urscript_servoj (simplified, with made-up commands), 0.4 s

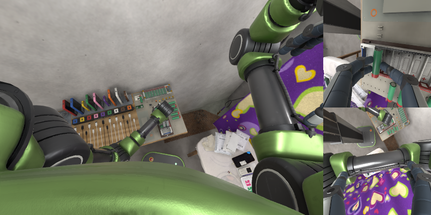R joints -3 76 130 -2 114 2, 272 -207 1622, 0 0 -100, 100 0 0, 126, tips 0 -75 146, 12 74 147, -12 74 147. L joints -31 -4 91 -16 -77 -121, 366 33 904, -34 -15 -93, 84 40 -37, 13, tips 0 14 145, 12 -15 147, -12 -16 146. Torso joints 832. Base. Head 10 66. Camera 94 9 1814, 40 7 -91, 17 -99 0
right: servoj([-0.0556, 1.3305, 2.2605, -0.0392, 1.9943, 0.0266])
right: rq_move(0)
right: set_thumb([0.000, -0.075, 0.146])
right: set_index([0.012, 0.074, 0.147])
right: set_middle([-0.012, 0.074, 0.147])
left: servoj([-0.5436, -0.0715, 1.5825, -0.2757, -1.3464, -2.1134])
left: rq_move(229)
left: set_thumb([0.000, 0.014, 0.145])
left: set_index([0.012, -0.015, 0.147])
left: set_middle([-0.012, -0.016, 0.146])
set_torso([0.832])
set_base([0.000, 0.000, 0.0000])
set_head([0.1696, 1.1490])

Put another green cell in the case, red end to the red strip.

left: servoj([-0.5404, -0.0727, 1.5695, -0.2727, -1.3319, -2.0935])
left: rq_move(255)
left: set_thumb([0.000, 0.006, 0.142])
left: set_index([0.012, -0.007, 0.144])
left: set_middle([-0.012, -0.011, 0.144])
set_head([0.1679, 1.1474])
